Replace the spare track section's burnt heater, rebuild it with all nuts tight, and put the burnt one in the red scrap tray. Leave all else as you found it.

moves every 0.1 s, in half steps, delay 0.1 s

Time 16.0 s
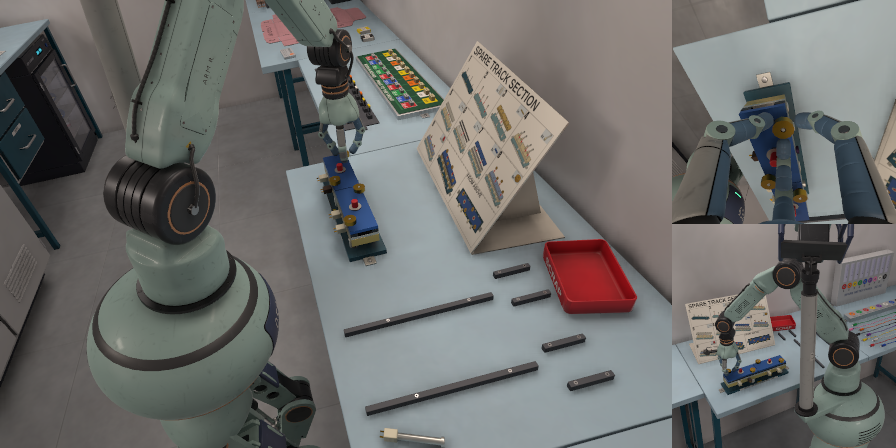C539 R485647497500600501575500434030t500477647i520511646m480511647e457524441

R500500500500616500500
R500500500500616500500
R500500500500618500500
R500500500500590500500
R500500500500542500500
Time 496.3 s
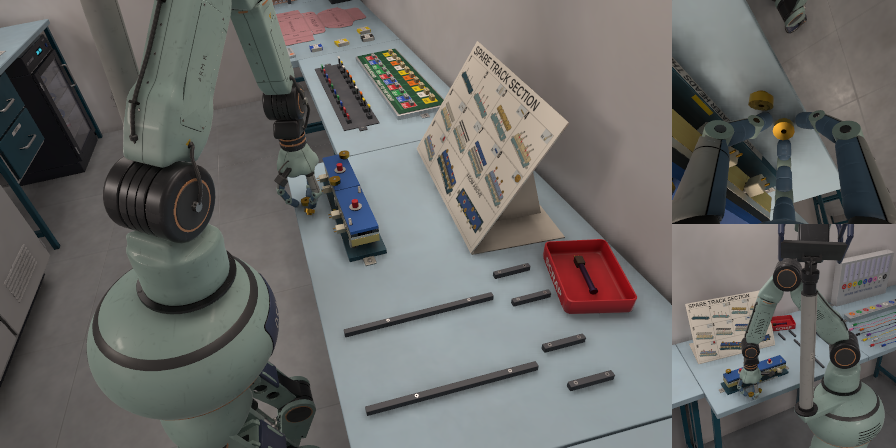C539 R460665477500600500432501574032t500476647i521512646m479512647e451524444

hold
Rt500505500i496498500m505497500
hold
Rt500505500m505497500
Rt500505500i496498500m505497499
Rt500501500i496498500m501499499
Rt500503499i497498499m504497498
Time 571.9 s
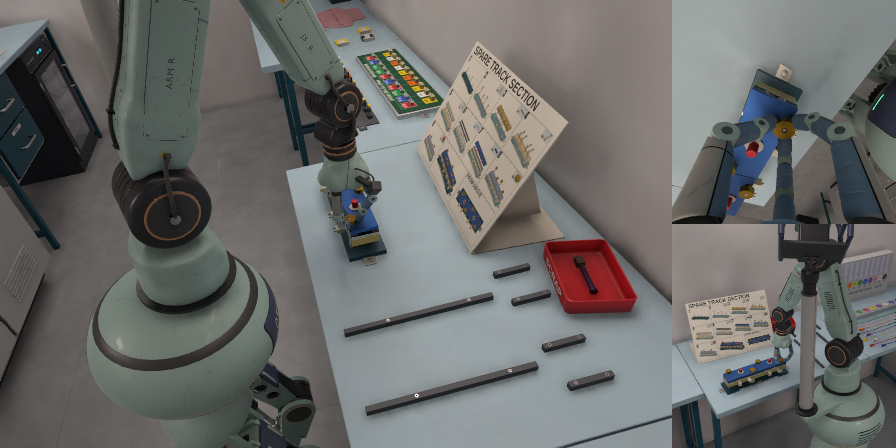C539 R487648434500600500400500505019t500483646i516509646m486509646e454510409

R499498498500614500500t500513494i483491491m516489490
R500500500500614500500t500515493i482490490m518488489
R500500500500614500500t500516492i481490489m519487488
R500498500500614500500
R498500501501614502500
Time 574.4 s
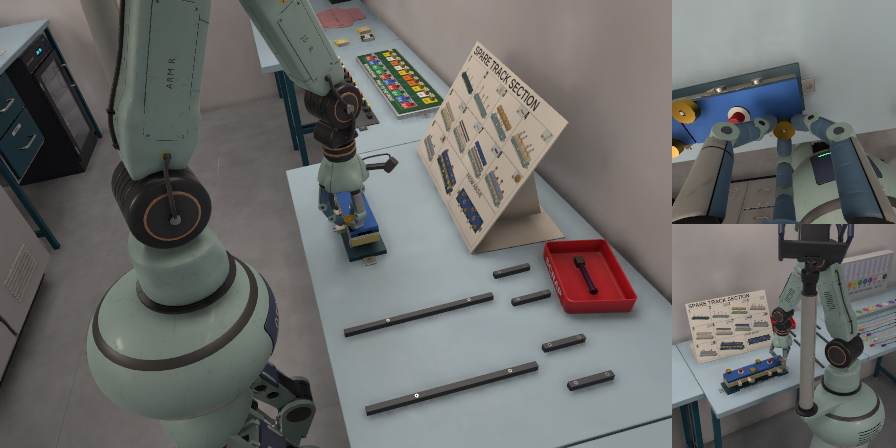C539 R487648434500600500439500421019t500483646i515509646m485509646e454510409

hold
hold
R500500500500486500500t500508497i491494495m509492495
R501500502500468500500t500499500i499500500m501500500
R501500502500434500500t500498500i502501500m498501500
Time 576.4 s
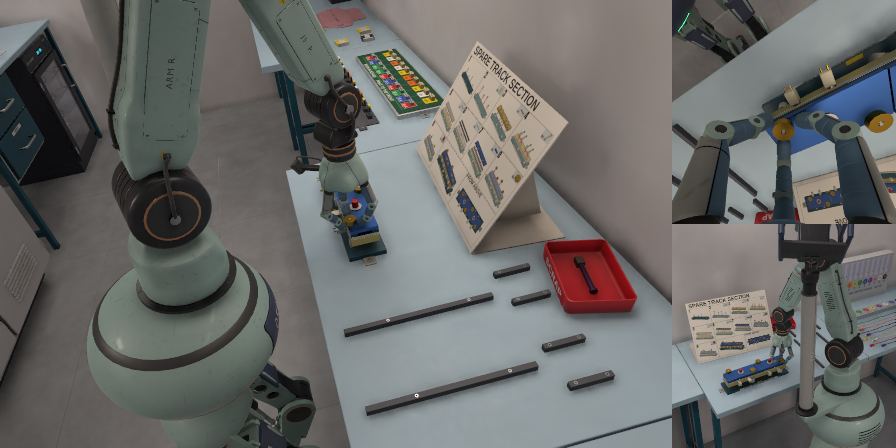C539 R487648434500600500557500582030t500477646i520512646m480512647e454509409

R500500500500384500500
R500500500500386500500
R500500500500384500500
R500500500500386500500
R500500500500386500500
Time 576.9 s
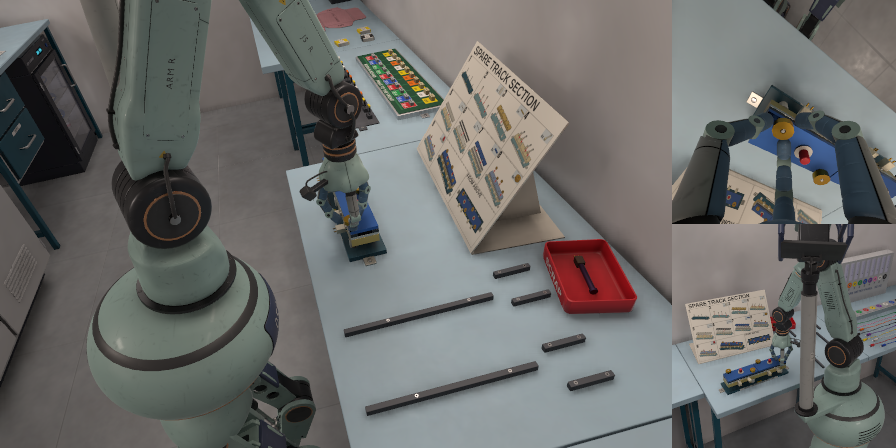C539 R487648434500600500452500588030t500477646i520512646m480512647e454510409

R500500500500384500500
R500500500500382500500
R500500500500382500500
R500500500502386499500
R500500500502392499500
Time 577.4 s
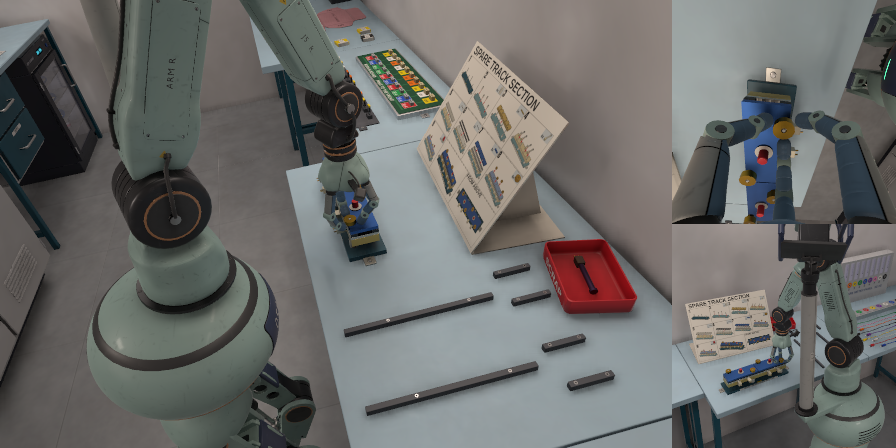C539 R487648434500600500400500497030t500477646i520512646m480512647e454510409

R500500500500434500500
R500500500500476500500
hold
hold
R500500500500502500500t500505500i496498500m505497500
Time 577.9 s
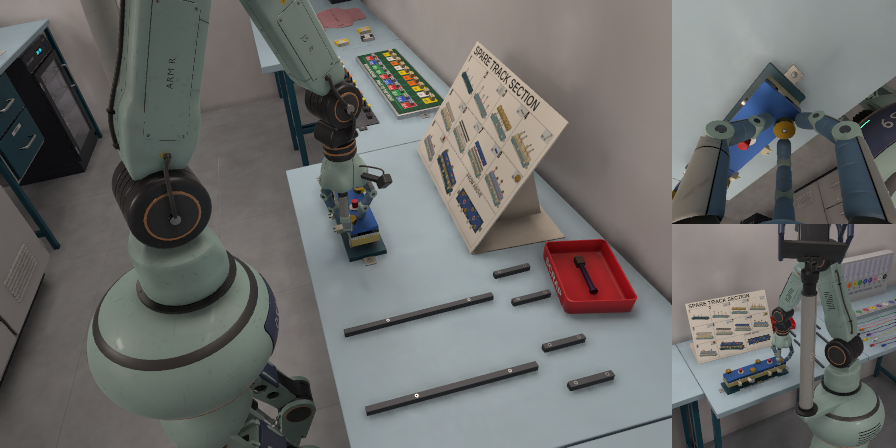C539 R487648434500600500410500457030t500477646i520512646m480512647e454510409

R500500500500504500500
R500500500500506500500t500505500i496498500m505497500
R500500500500512500500t500500499i500499500m505497500
R500500500500528500500t500501499i499499499m502499499
R500500500500546500500t500507497i491495496m509495495
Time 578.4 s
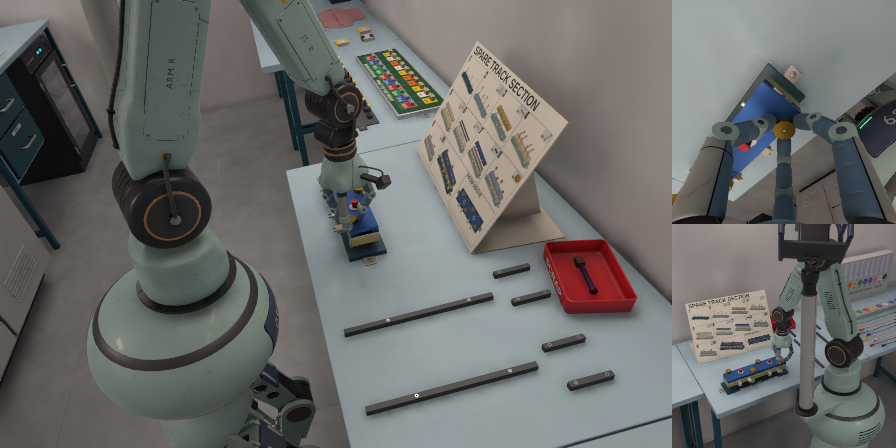C539 R487648434500600500406500465023t500481646i518510647m485509648e454510409

R500502500500566500500t500513495i485492492m514491491
R500500500500578500500t500511496i488494494m511491493
R500500500498584501500t500511495i487493493m512490492
R500500500498586501500t500512495i486492493m513489492
R499500498500586500500t500514494i485491492m515488491
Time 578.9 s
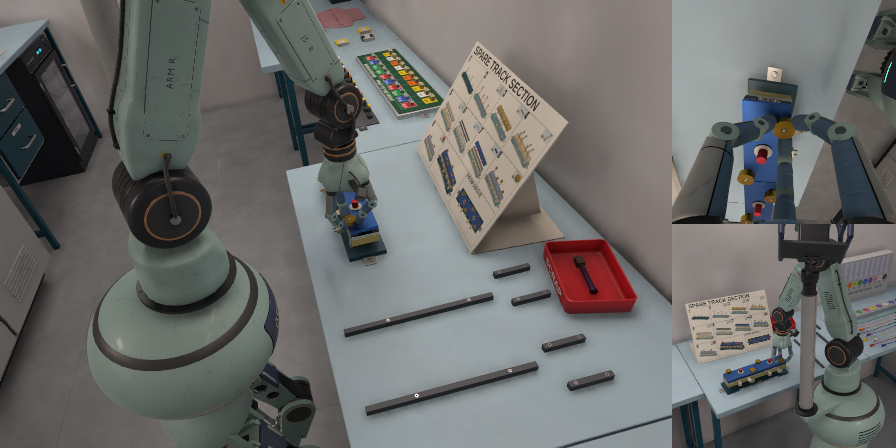C539 R487648434500600500405500532019t500482646i516509646m486509646e454510409

R499500498500586500500t500515493i483490491m517487489
R499500498500586500500t500514493i485491492m515488490
R500500500500584500500t500515493i484490491m517486489
R500500500500584500500t500516492i483490490m518486488
R499500498501584502500
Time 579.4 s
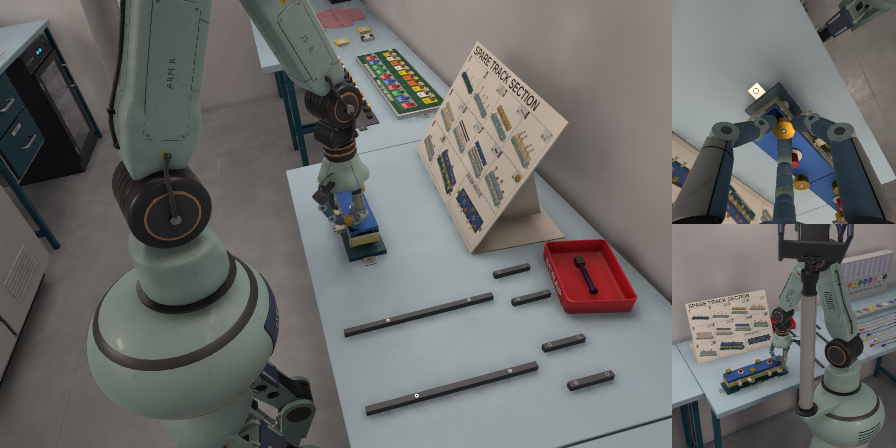C539 R487648434500600500458500591019t500482646i515509645m486509646e454510409

R497500499501584502500i483489490
R498500501500586500500t500514493i486490492m516487489
R498498501500586500500t500516492i484489490m518485487
R497498499500586500500
R497500499500586500500m518486488
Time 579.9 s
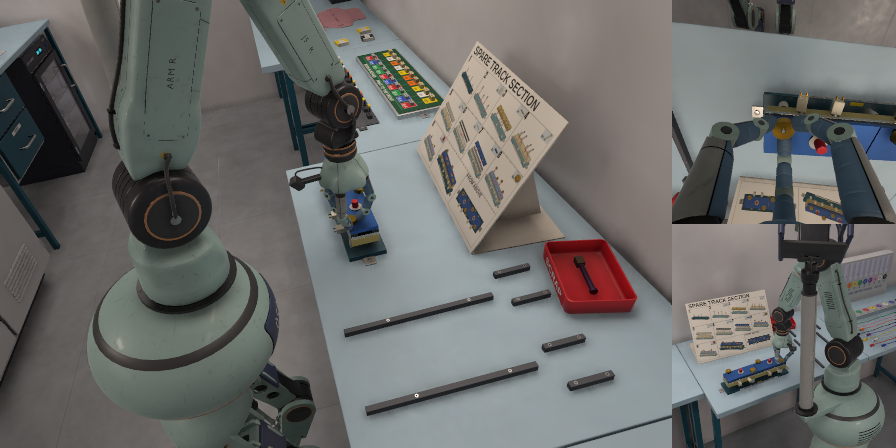C539 R487648434500600501537499593019t500482646i515509645m486509646e454510409

R498500501501586502500
R498498501501586502500
R498498501500584500500
R498500501500586500500
R498498501500586500500
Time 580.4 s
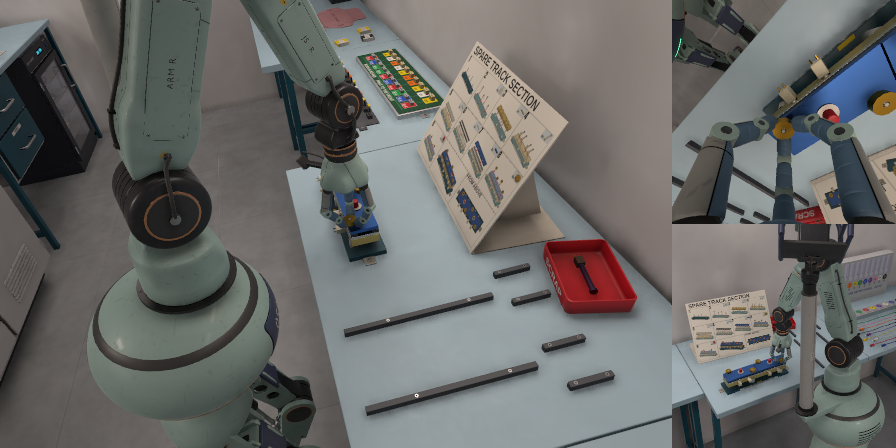C539 R487648433500600501593500537019t500482646i514510645m486509646e454510409

R498498501500584500500i485488491m518485488
R498500501500586500500
R498498501500586500500
R499498503500586500500
R499500503500586500500
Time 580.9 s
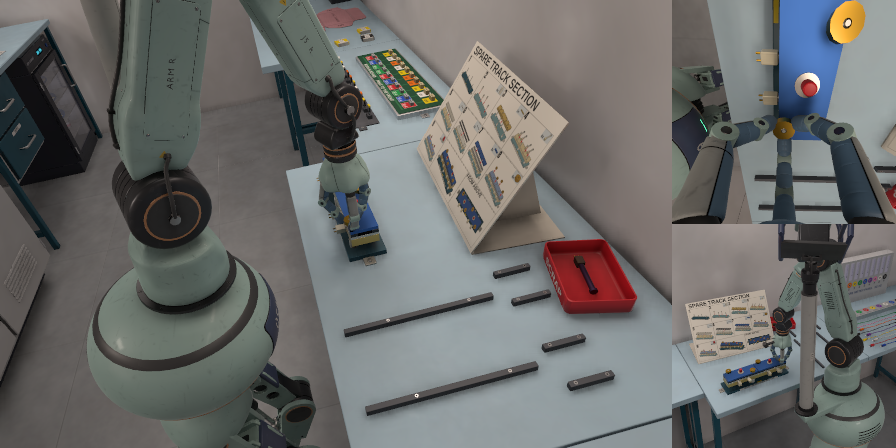C539 R487648433500600500591500458019t500482646i515509646m486509646e454510409

R499498503500586500500m517484487
R499498503500586500500
R499500503500586500500i483490490m516482488
R502498504500586500500
R502498504500580500500i481492490m514481488
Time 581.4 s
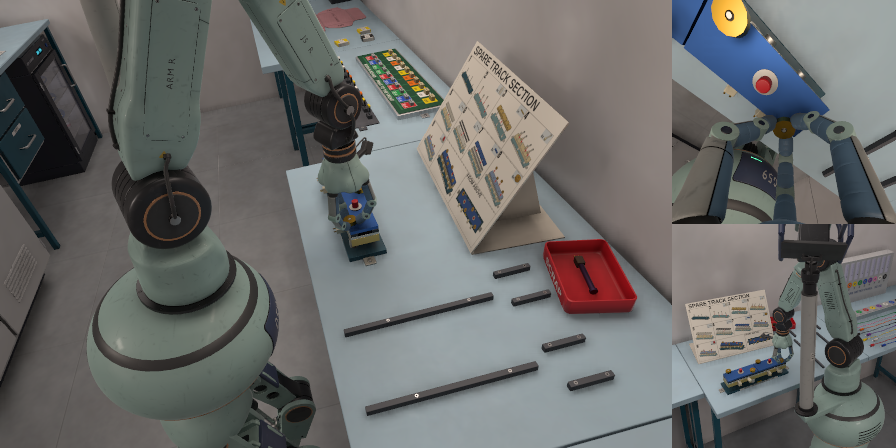C539 R487648433500600500531500405019t500482646i518507646m488510646e454510409

R503500503499562498500i479494489m514485489
R505500502499540498500
R502500499501486502500i477495489m515489490
hold
hold
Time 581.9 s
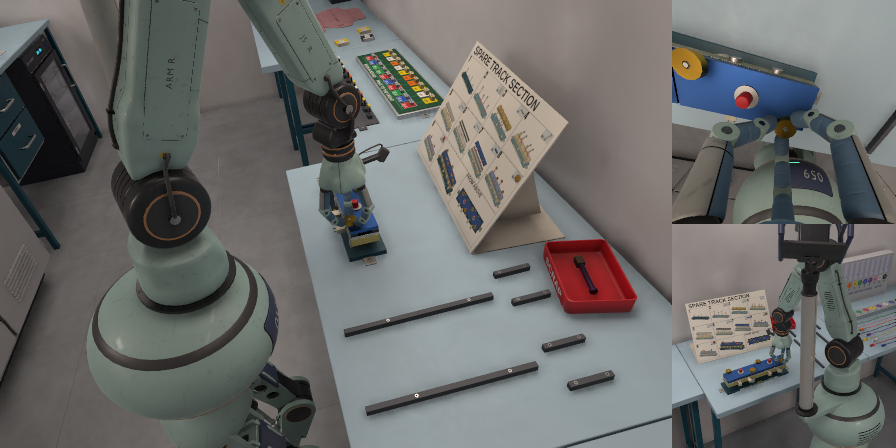C539 R487648433499600500505500400018t500483646i518507646m486504645e454510409

R500500500m517492490
hold
Rt500509496i486496494m510495495
Rt500501499i497499499m502499499
Rt500498500i501501500m498500500
Rt500496500i503502500m497501500
Rt500492500i506505500m492505500
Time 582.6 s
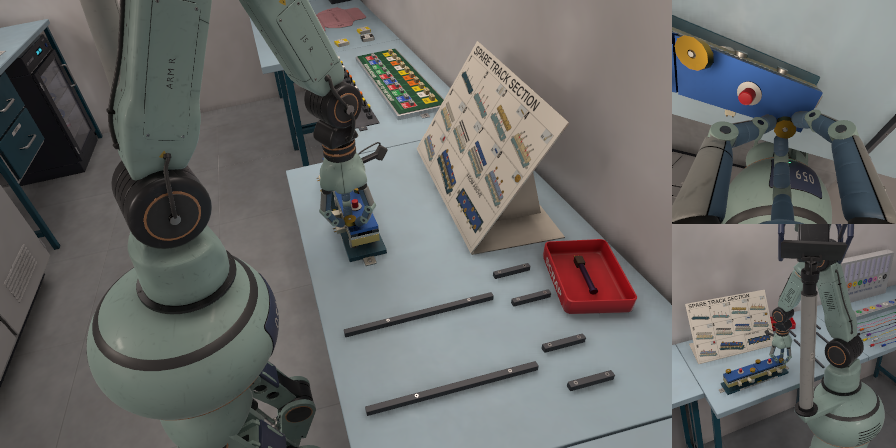C539 R487648433499600500506500400023t500480646i520508646m483505646e454510409

Rt500478500i517512500m481514500
Ri515511500m482514501
Rt500487500
hold
Rm498502500
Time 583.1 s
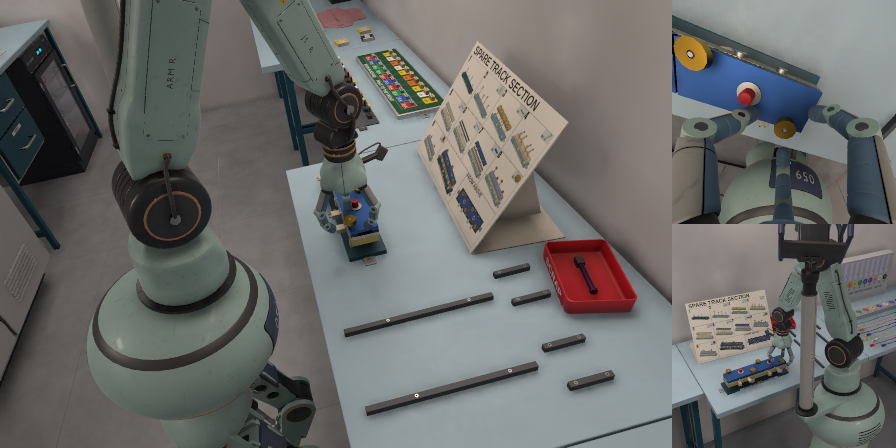C539 R487648433499600500506500400066t500459646i536520646m464519647e454510409

hold
Rm500501500
R500492500
R500472500
R499452503
R496436510
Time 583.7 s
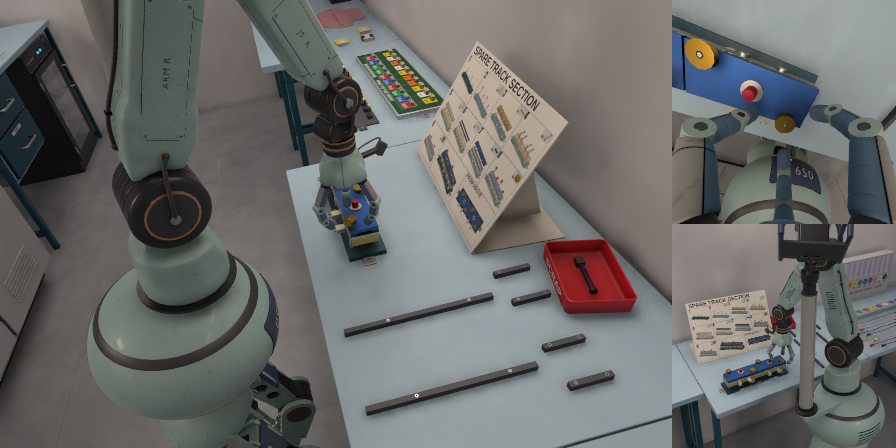C539 R487643434499600500506500400067t500459646i536520646m464520647e449507406

R492424521499500498500
R488414533
R484410539
R484410539
R486422534
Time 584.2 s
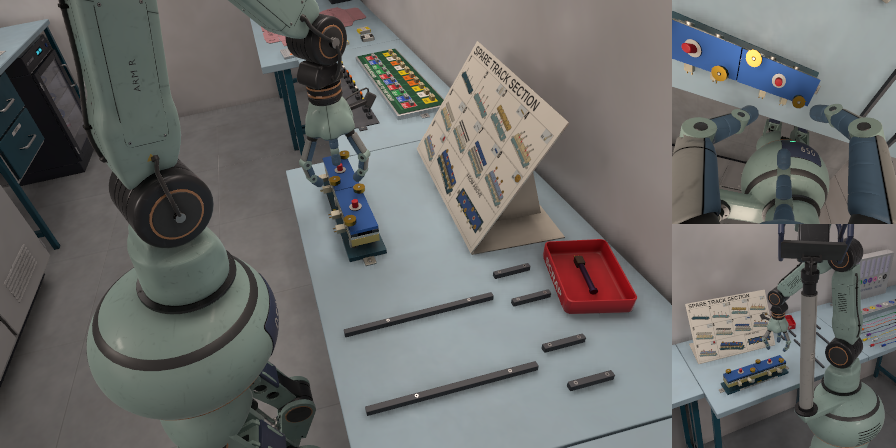C539 R483619442501600500506500400067t500459646i536520646m464520647e433503396

R490440528
R495462519
R499482509
R498496501500500500500
hold
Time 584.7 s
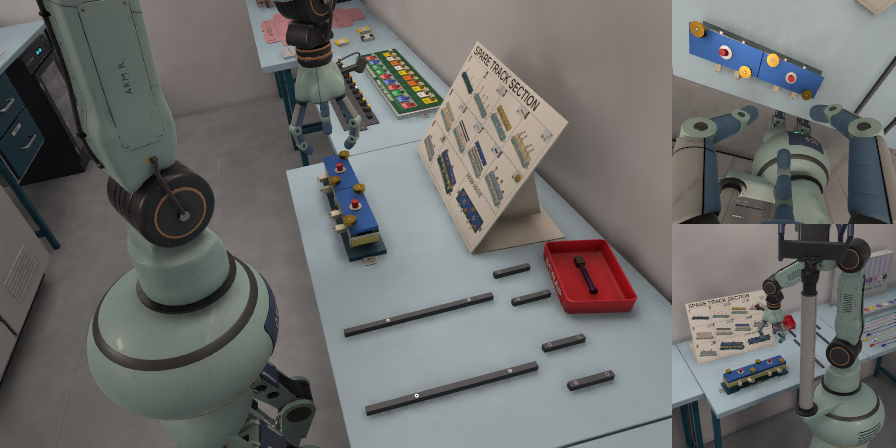C539 R481610446500600500505500400067t500459646i536520646m464520647e430503393

R500502500
hold
hold
hold
hold
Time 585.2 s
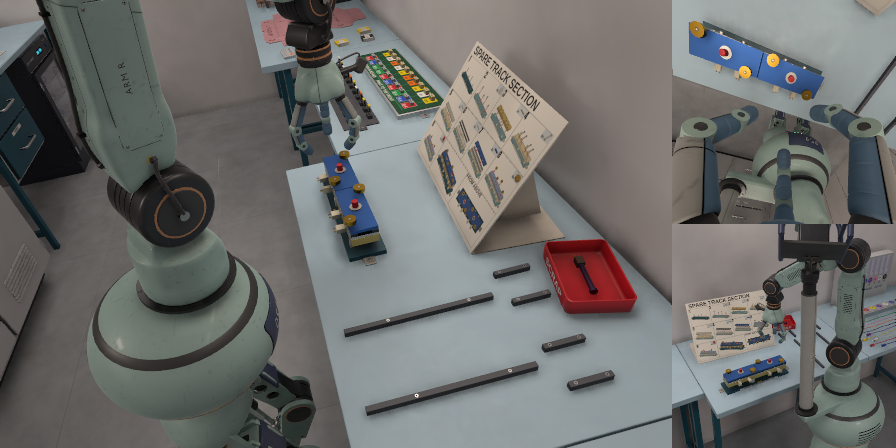C539 R481610446501600500505500400067t500459646i536520646m464520647e430503393

hold
hold
hold
hold
hold
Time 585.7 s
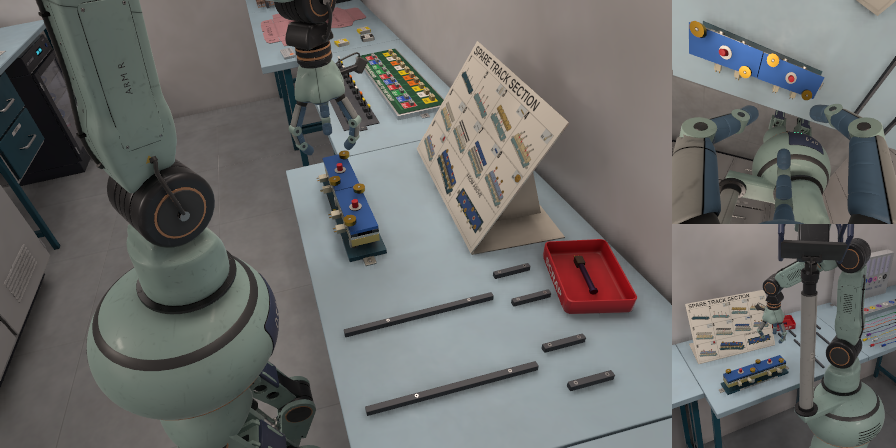C539 R481610446501600500505500400067t500459646i536520646m464520647e430503393

done
